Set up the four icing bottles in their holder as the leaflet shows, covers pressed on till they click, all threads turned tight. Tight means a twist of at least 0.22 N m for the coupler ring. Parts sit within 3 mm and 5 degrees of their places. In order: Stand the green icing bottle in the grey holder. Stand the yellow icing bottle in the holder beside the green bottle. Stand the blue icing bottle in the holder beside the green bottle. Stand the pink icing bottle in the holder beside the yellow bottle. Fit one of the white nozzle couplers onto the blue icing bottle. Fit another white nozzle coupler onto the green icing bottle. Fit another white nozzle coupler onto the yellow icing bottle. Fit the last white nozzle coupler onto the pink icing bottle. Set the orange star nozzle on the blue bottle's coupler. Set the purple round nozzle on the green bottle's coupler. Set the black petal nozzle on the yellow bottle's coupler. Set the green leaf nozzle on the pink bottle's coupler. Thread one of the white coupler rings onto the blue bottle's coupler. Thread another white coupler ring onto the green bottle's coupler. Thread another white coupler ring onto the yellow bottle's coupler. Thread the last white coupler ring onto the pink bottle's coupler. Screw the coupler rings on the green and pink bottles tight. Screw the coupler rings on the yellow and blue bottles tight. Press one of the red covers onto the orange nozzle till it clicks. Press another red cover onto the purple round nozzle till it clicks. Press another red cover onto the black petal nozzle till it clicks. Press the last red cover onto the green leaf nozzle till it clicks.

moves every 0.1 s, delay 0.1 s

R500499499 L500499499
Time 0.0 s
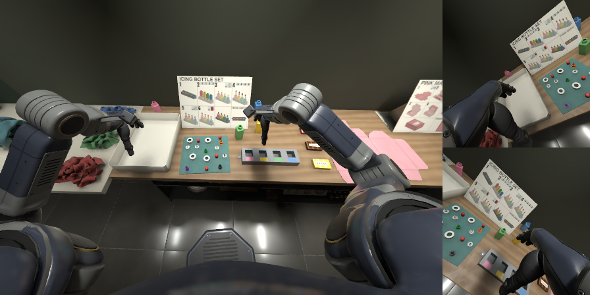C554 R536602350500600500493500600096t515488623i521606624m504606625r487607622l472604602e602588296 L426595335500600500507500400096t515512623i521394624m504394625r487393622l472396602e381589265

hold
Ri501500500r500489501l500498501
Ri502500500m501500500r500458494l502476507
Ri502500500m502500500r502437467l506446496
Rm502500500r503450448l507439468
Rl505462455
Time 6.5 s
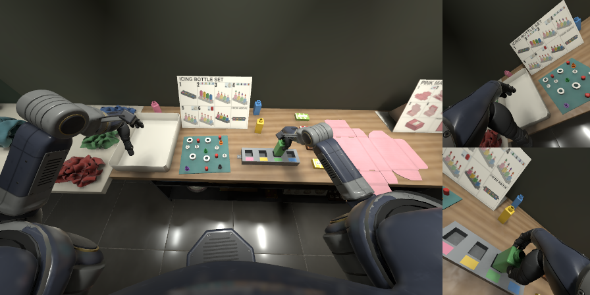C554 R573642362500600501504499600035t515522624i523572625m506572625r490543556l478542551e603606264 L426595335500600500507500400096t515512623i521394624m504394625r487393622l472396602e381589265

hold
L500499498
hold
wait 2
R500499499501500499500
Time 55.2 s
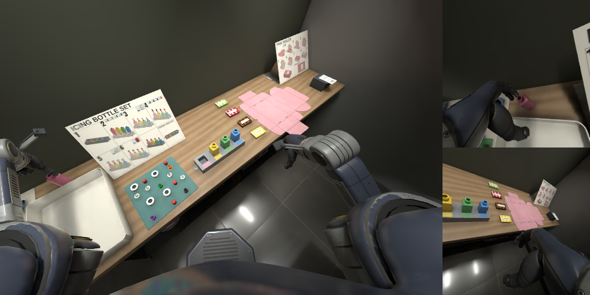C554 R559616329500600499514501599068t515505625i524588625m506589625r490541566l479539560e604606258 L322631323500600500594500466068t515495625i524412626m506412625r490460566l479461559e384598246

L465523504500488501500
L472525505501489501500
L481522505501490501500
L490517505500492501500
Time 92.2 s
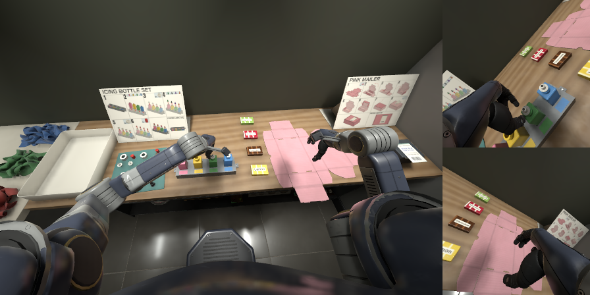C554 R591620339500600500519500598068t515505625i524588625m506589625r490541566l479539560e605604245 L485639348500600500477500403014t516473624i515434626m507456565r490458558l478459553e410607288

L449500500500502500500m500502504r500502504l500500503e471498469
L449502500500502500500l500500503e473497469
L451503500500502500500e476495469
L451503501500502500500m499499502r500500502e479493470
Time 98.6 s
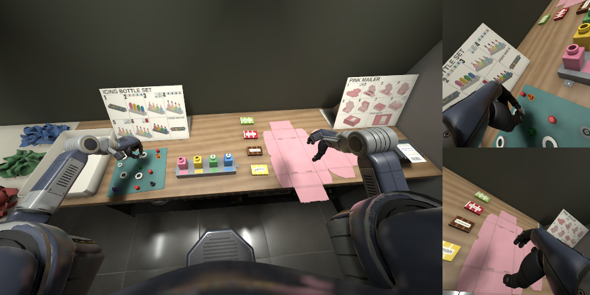C554 R591620339500600500519500598068t515505625i524588625m506589625r490541566l479539560e606604246 L406644351500600500461500408001t515466624i516444625m506456565r490458558l478459552e381594251

L552487496t502489496i502511496e502501511
L552489496l500500499
L553490496500501500500t501489497m500500499
L554491497
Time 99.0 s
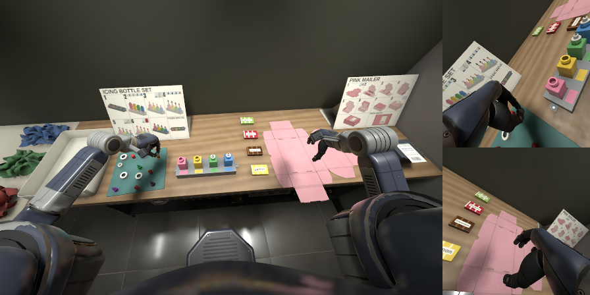C554 R591620339500600500519500598068t515505625i524588625m506589625r490541566l479539560e606604246 L430639349499600500460500408002t515466624i516445625m506455563r490457556l478458551e383595257

L553493497t501491498i501509497e510505526
L553495496t501494498i500505498e512506528
L553497496500501499500t501495499i500504499m500501502r500500501l501500501e516508530
L550498496r500500502l501501502e518508530
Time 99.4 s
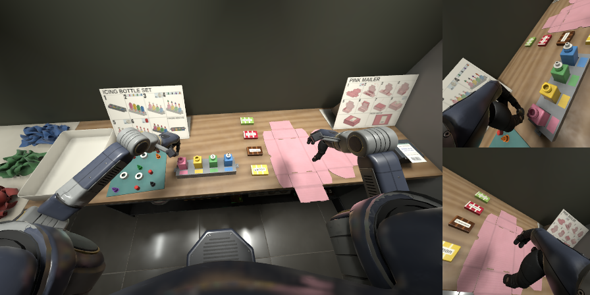C554 R591620339500600500519500598068t515505625i524588625m506589625r490541566l479539560e605604245 L450637348499600500460500408002t515466624i516444626m506455563r490457556l478458551e386597265

L545500496m500501503e519507527
L535504497r500501502
L523506497
L511506498
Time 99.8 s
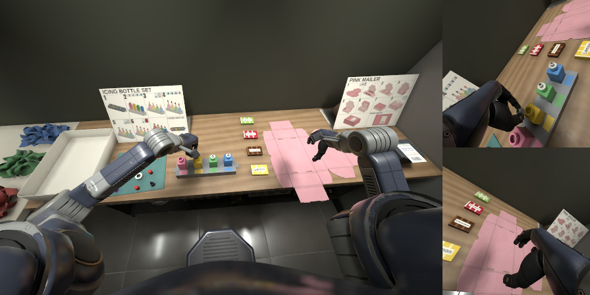C554 R591620339500600500519500598068t515505625i524588625m506589625r490541566l479539560e605604245 L468638347500600500459500409002t515466624i516443626m506456566r490458559l478459553e394601277

L502505499
hold
hold
hold
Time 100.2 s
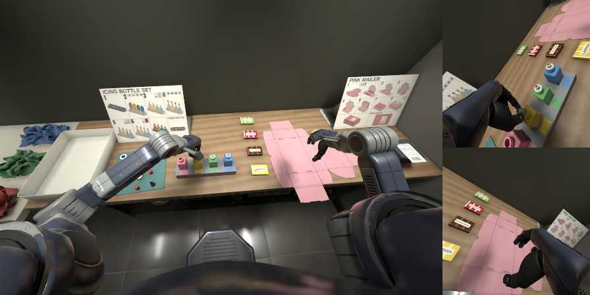C554 R591620339500600500519500598068t515505625i524588625m506589625r490541566l479539560e605604245 L470639347500600500459500409002t515466624i516443626m506456566r490459559l478459553e396602277

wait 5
L499500498
hold
L500502499
L500504499
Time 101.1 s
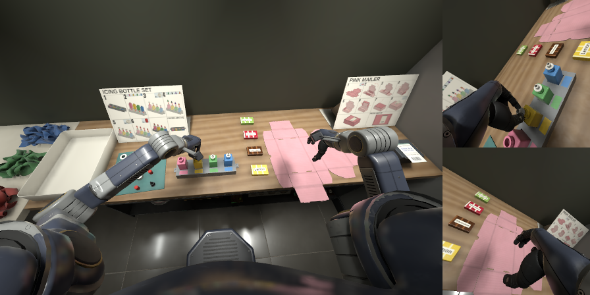C554 R591620339500600500519500598068t515505625i524588625m506589625r490541566l479539560e605604245 L470640347500600500459500409002t515466624i516443626m506456566r490459559l478459553e396603277

L500505499
L499505499
L499505499
L500504499
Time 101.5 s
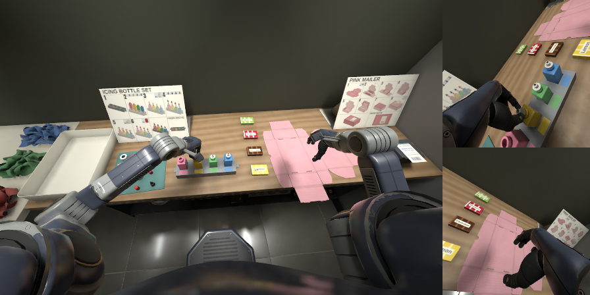C554 R591620339500600500519500598068t515505625i524588625m506589625r490541566l479539560e605604245 L470642347500600500459500409002t516466624i516443626m506456566r490459559l478459553e396603276

hold
hold
Lt500496499i501504499l500500501
L499499499t500499500i500502500
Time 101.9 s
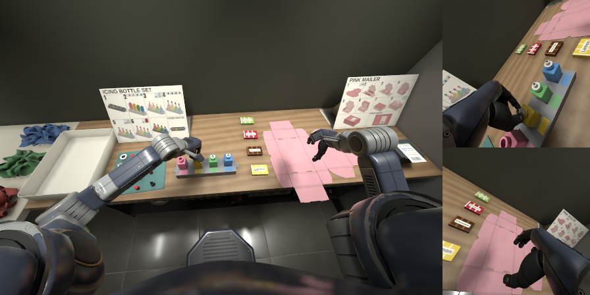C554 R591620339500600500519500598068t515505625i524588625m506589625r490541566l479539560e605604245 L470643347500600500459500409002t515466624i516444626m506456566r490459559l478459553e397604276

L499498499t500501500i500499500l500500499
Lt500502500i500498500l500500499
L500497499t500503500i499497500
L498495499t500504500i499496500
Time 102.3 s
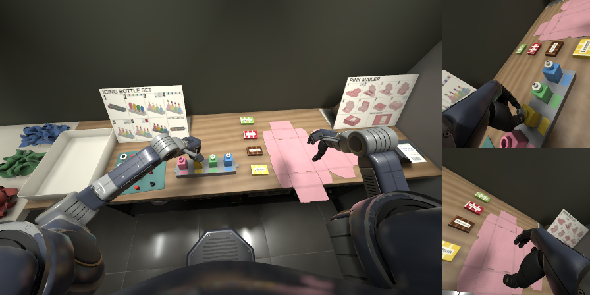C554 R591620339500600500519500598068t515505625i524588625m506589625r490541566l479539560e605604245 L470642347500600500459500409005t515469625i516442626m506456566r490459559l478459553e396604276

L492491499500498500500t500507500i499490499m500500502r500500502l500500502
L483488499500495500500t500504500i499492499m500499504r500499503l500500503
L468491500500492500500r500500504l501500503e487495486
L453497501500490500500i500498500m500499503r500500503l500500503e483495476
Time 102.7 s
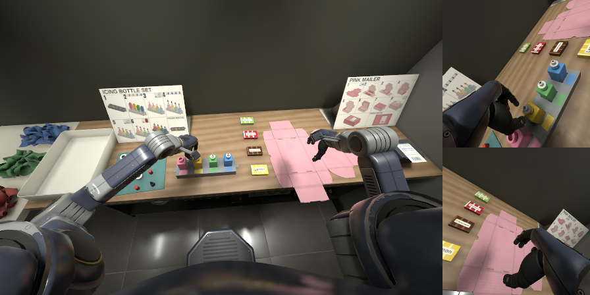C554 R591620339500600500519500598068t515505625i524588625m506589625r490541566l479539560e605604245 L462638347500600500466500406015t515474625i515433625m506455570r490458562l478460556e393602273

L447500500500489500500m500500502l500500502e485497470
L447502500500488500500m500500502r500500502l500500502e488498470
L448504500500488500500
L448505500500489501500m500500502r500501501
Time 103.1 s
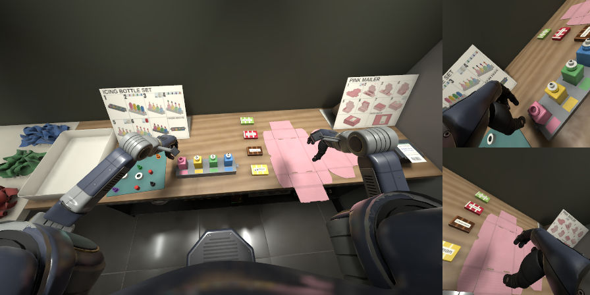C554 R591620339500600500519500598068t515505625i524588625m506589625r490541566l479539560e606604245 L439639348500600500483500401015t515474625i515432625m507455572r490459565l478460558e388601260

L448506501500489501500r500501501l501501501
L448506501500488500500m500501501e495496481
L448507500500488500500m500501501e495496483
L448508500500488500500e497497486
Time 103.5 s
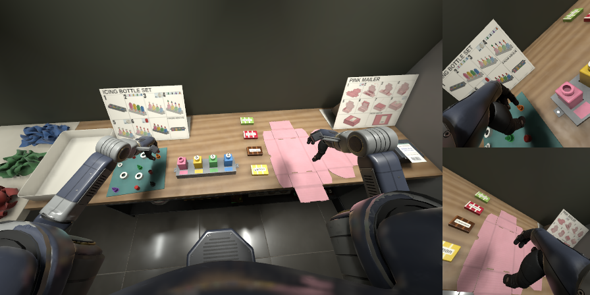C554 R591620339500600500519500598068t515505625i524588625m506589625r490541566l479539560e605604245 L416642349500600500501500400015t515474625i515432625m507456573r490460566l479461559e385600250

L449509500500488500500
L449509501500489501500
L449511501500489501500
L449513500500488500500e498498497
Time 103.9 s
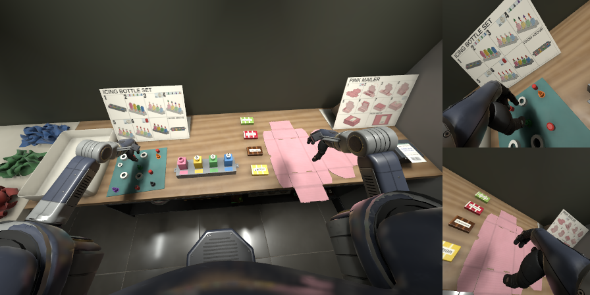C554 R591620339500600500519500598068t515505625i524588625m506589625r490541566l479539560e605604246 L396646349500600500516500401015t515474625i515432625m507456574r490460566l479461559e385600247

L450515500500488500500e498498500
L452517500501488501500e500500503
L457520500501488501500e501502505
L463522500500489500500
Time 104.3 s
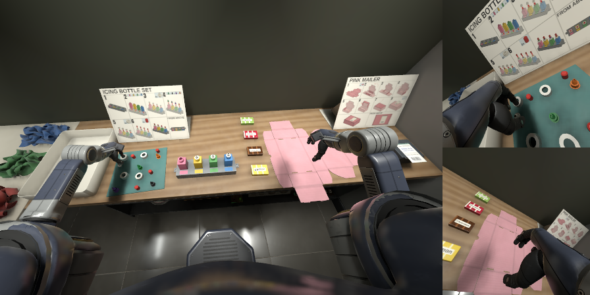C554 R591620339500600500519500598068t515505625i524588625m506589625r490541566l479539560e606604246 L372655350500600500536500407015t515474625i515432625m507456574r490460566l479461559e385600247

L475521500500491500500
L487518500500493501500
L495513499500496501500
L499506499
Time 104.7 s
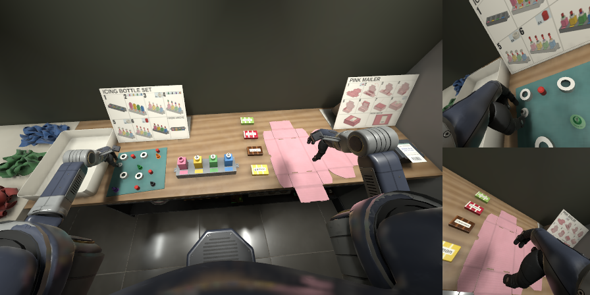C554 R591620339500600500519500598068t515505625i524588625m506589625r490541566l479539560e606604245 L364663350500600499546499411015t515474625i515432625m507456574r490460566l479461559e386602249

hold
L501500499
hold
hold
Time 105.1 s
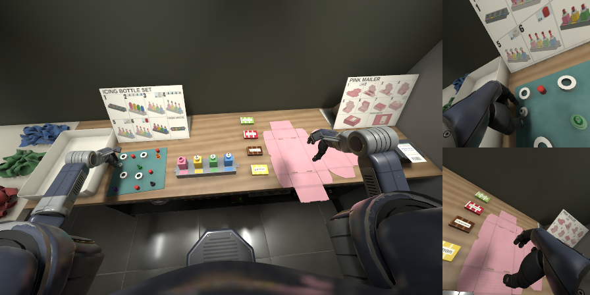C554 R591620339500600500519500598068t515505625i524588625m506589625r490541566l479539560e606604246 L364664350500600499546499411015t515474625i515432625m507456574r490460566l479461559e387602250

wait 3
L501499500
hold
L501499499
hold
hold
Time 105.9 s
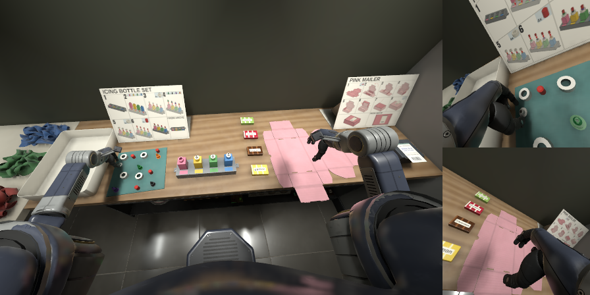C554 R591620339500600500519500598068t515505625i524588625m506589625r490541566l479539560e606604246 L364663350500600499546499411015t515474625i515432625m507456574r490460566l479461559e387602250

L500505499501499500500
L500510498
L501507499500500500500
hold
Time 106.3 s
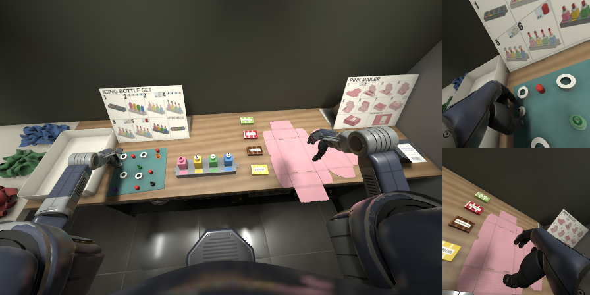C554 R591620339500600500519500598068t515505625i524588625m506589625r490541566l479539560e606604246 L364666350500600500547500412015t515474625i515432625m507456574r490460566l479461559e388603250

L500499499
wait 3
L500500499t500494500i500505500
L499501499
Lt500494500i500505500
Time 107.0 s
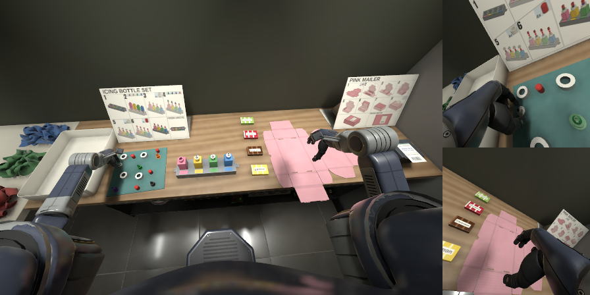C554 R591620339500600500519500598068t515505625i524588625m506589625r490541566l479539560e606604246 L364667350500600500547500412011t515471625i515435626m507456574r490460566l479461559e388603250

Lt500495500i501505500
Lt500495500i501505500
Lt500495500i501505500
Lt500495500i500505500
